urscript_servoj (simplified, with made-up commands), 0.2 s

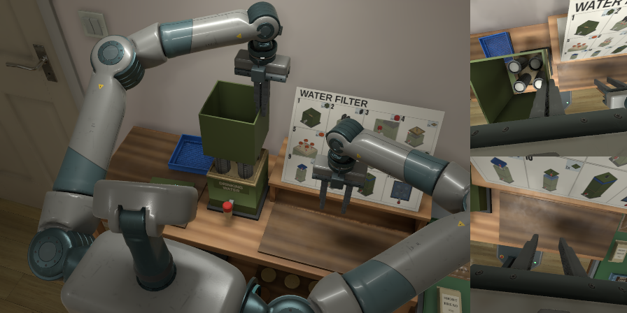R joints 106 48 -103 117 -81 85 -116, 536 -239 175, 0 0 -100, 6 -100 0, 46. L joints 120 10 -97 74 -62 97 -113, 622 -5 385, 0 1 -100, 5 -100 -1, 4. Torso joints 743. Base. Camera -257 -295 1175, 64 27 -72, 35 -94 -4
right: servoj([1.8513, 0.8310, -1.7904, 2.0375, -1.4102, 1.4799, -2.0269])
right: rq_move(163)
left: servoj([2.0894, 0.1711, -1.6907, 1.2856, -1.0787, 1.6947, -1.9806])
left: rq_move(248)
set_torso([0.743])
set_base([0.000, 0.000, 0.0000])

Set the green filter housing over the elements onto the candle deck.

right: servoj([1.8506, 0.8320, -1.7909, 2.0395, -1.4118, 1.4789, -2.0259])
left: servoj([2.0338, 0.1882, -1.7249, 1.3744, -1.1212, 1.6209, -1.9347])
left: rq_move(255)
set_base([0.000, 0.000, -0.0001])
